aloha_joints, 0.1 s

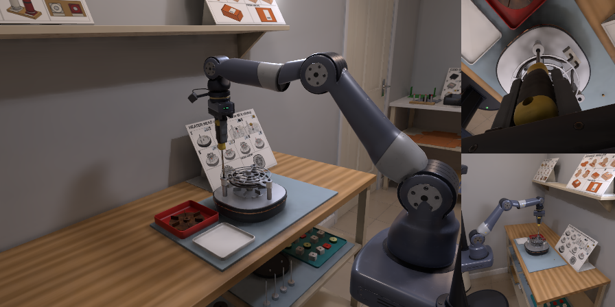R joints -8 50 33 0 97 -58, 653 83 283, 1 0 -100, 91 -41 1, 33. Torso joints 539. Base. Camera -108 803 571, 67 -67 -31, -72 -70 -5
[-0.138, 0.865, 0.575, 0.001, 1.688, -1.007, 0.30, 0.539, 0.000, 0.000, 0.000]

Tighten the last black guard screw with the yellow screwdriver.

[-0.139, 0.861, 0.576, 0.001, 1.685, -1.006, 0.00, 0.539, 0.000, 0.000, 0.000]
